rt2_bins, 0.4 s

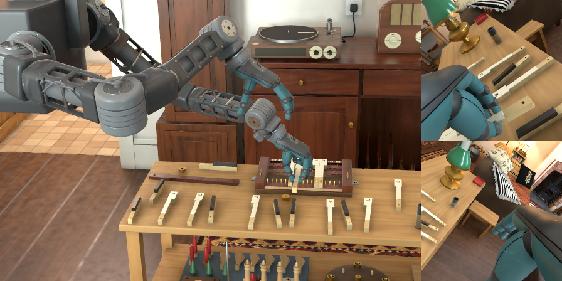R 587 -61 406, 0 0 -100, 100 0 0, 96, tips 15 -12 123, 21 106 124, 4 106 125, -13 107 122. L 651 217 93, 2 1 -100, -100 0 -2, 8, tips 15 -34 124, 24 -57 126, 6 -58 125, -10 -42 57. Base. Camera 768 -1673 1019, -18 90 -39, 98 18 -4

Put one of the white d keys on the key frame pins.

0 128 128 128 128 128 128 0 128 128 128 128 128 128 128 128 128 128 128 128 93 190 127 129 126 126 255 128 128 128 128 128 128 128 128 128 128 127 127 128 128 128
